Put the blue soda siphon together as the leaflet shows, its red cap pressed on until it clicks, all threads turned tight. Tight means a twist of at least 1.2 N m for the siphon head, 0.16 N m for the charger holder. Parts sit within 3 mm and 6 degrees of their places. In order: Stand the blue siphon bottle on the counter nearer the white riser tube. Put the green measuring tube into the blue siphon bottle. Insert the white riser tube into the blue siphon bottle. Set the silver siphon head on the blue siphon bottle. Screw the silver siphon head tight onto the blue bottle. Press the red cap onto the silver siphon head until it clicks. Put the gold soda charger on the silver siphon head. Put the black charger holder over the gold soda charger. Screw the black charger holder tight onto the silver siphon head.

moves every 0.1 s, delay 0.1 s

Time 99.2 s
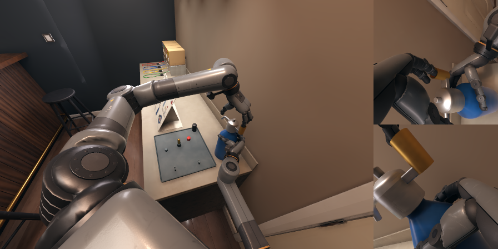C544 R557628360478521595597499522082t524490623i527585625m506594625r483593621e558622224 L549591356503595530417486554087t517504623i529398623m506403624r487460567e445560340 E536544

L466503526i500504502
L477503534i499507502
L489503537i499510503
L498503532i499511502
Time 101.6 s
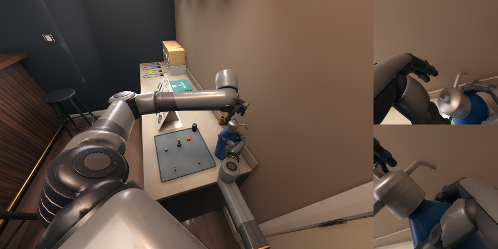C544 R557628360478520595597499522082t524491623i527585625m506594625r483593621e558622224 L555597362500600501423501437092t517507623i529399625m506399625r487460567e446564339 E536544

L501528503
L502520503
L502512502
L502505503
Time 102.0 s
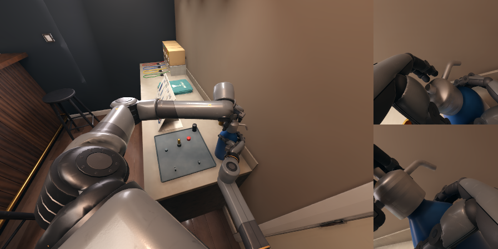C544 R558628360478521595597499522082t524491623i527585625m506594625r483593621e559622224 L555606362500600500423500436092t517507623i529399625m506399625r487460567e446569338 E536544

hold
hold
L502502503500506500500
L502502503500513500500
L502502503500521500500
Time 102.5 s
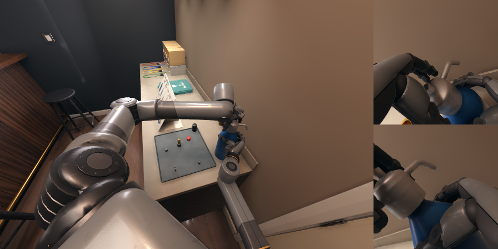C544 R558628360478521595597499522082t524491623i527585625m506594625r483593621e558622224 L555607362500600500419500442092t517507623i529399625m506399625r487460567e445569338 E536544

L503502503500528500500
L504502504499531500500
L504502504499532500500
L504502504500532500500t498500500
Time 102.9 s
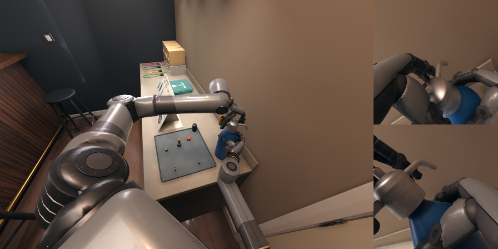C544 R558628360478521595597499522082t524491623i527585625m506594625r483593621e559622224 L555607362500600500403500474092t519508623i529399625m506399625r487460567e445567338 E536544

L504502504500532500500
L504502504499531500500t496499500
L503502504499528500500
L503502504500526501500t495498500
